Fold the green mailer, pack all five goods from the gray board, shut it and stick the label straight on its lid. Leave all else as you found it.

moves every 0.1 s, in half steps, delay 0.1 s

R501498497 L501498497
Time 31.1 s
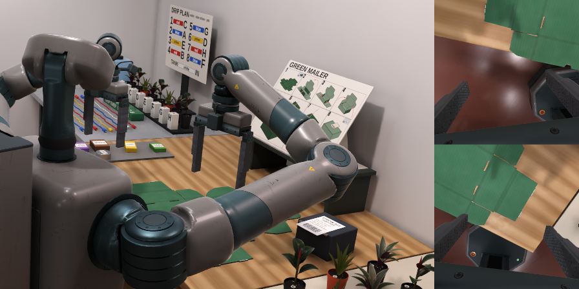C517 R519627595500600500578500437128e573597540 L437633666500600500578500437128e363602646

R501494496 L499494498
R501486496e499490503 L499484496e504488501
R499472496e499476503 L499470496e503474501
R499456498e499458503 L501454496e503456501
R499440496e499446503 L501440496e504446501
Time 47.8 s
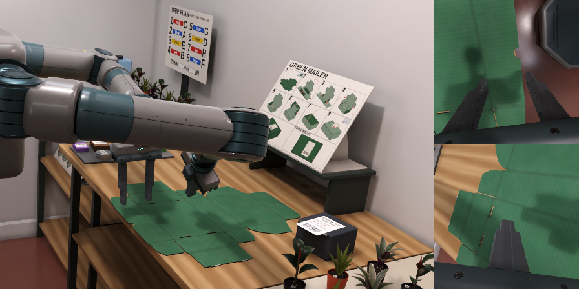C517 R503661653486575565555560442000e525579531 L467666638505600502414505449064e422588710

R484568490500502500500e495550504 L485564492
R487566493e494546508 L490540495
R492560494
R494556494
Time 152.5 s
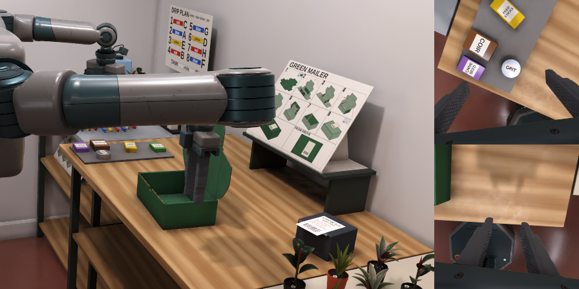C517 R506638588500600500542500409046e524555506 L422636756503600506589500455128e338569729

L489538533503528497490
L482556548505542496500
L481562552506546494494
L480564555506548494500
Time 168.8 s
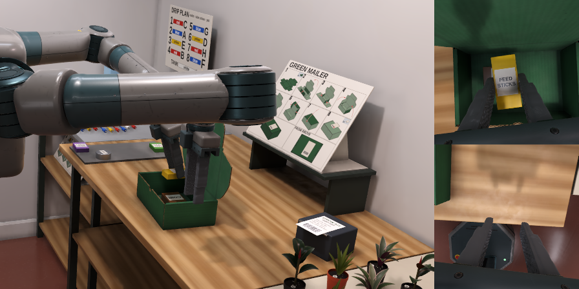C517 R506638588500600500542500409046e523554506 L494652661527595516549501413039e418571714

L549504409
L525500448499508498500
L509498481
hold
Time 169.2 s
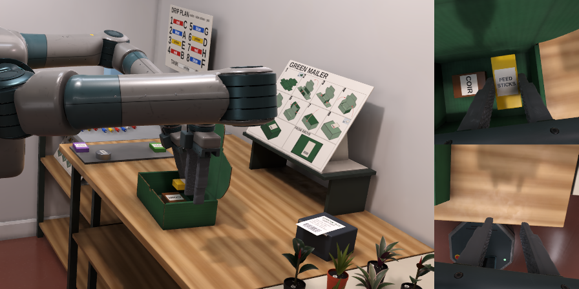C517 R506638587500600500542500409046e523554506 L502653647529595515543501410039e431572704

hold
hold
hold
hold
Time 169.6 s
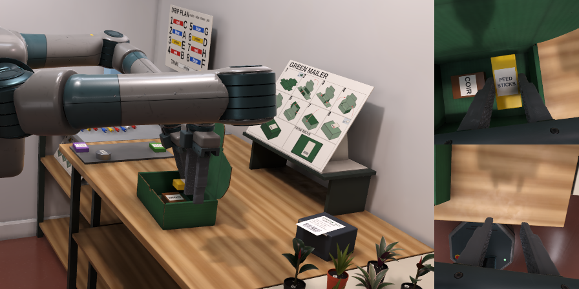C517 R506638588500600500542500409046e523554506 L502653647529595514542500409039e431572704

L496498501
L495500504
hold
hold
hold
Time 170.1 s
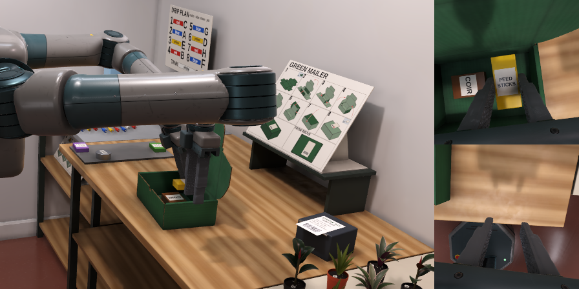C517 R506638587500600500542500409046e523554506 L502653648529595514542500409039e431573704

hold
L497536499
L496574501500502500500
L496608501500504500500
L496616501e500574494
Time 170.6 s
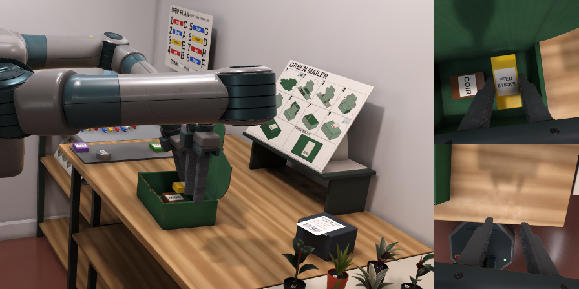C517 R506638587500600500542500409046e523554506 L502657648529595514542501409039e431575704

L496598501499504498500e501560491
L497572499499502498510
L497542499500502500509
hold
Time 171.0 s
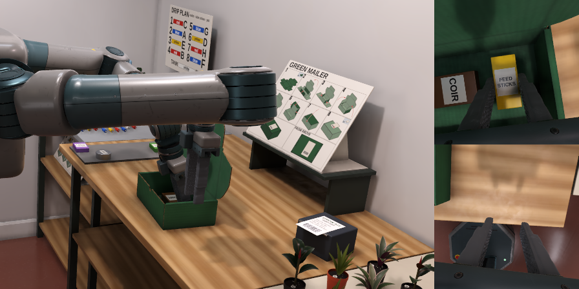C517 R506638588500600500542500409046e523554506 L502673648529595513541500409046e431585703

hold
hold
hold
hold
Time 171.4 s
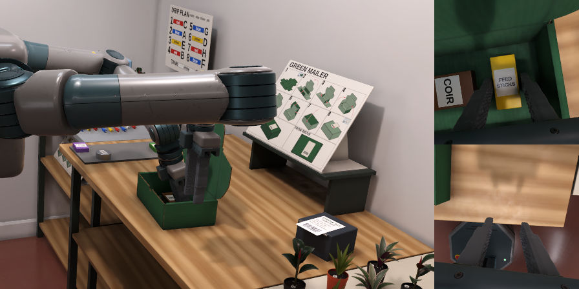C517 R506638588500600500542500409046e523554506 L502676648529595513540501408048e431587702

hold
hold
R496498501
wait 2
L497456503
L495414506
L495374510e488422521
L490360516499500498504e484410522
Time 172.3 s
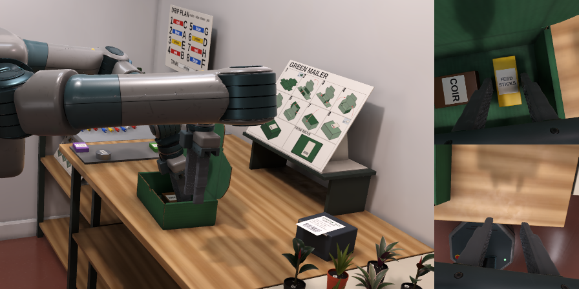C517 R506638588500600500542500409046e523554506 L502669648529595513540500408048e431584703

L479368534
L468386556500500500508
L451426589
L439462612500500500507
